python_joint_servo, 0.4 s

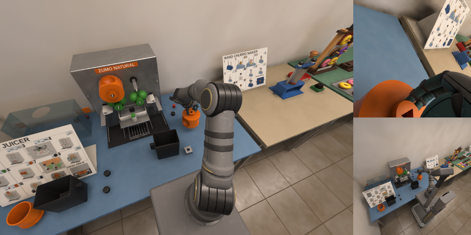R joints 28 37 24 101 -68 50 105, 513 -155 148, -7 1 -100, 37 -93 -3, 33, tips 12 17 104, 18 62 105, 4 63 105. Torso joints 577. Base. Camera 12 131 784, 60 -23 -77, -36 -93 0
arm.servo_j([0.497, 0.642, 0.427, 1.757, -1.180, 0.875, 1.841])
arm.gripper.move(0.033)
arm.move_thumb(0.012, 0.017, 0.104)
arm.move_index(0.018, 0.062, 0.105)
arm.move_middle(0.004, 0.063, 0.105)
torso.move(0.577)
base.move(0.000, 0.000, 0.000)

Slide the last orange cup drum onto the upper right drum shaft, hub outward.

arm.servo_j([0.662, 0.319, 0.590, 2.001, -0.992, 0.771, 1.260])
arm.gripper.move(0.018)
arm.move_thumb(0.015, 0.043, 0.096)
arm.move_index(0.017, 0.044, 0.100)
arm.move_middle(0.004, 0.054, 0.103)
